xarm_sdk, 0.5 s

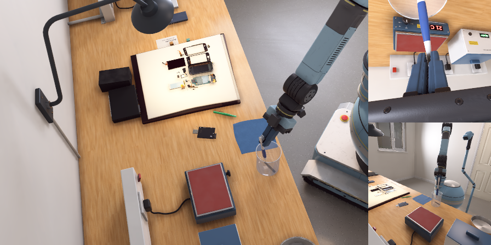R 381 649 969, 21 62 -76, -95 32 0, 6. Camera 59 1339 2251, 39 -40 -83, -83 -55 -13
arm.set_servo_cartesian([380.6, 648.6, 969.2, -179.8, 40.6, -108.7])
arm.set_gripper_position(59)

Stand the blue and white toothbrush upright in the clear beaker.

arm.set_servo_cartesian([381.0, 647.8, 900.9, -179.8, 41.2, -108.7])
arm.set_gripper_position(0)
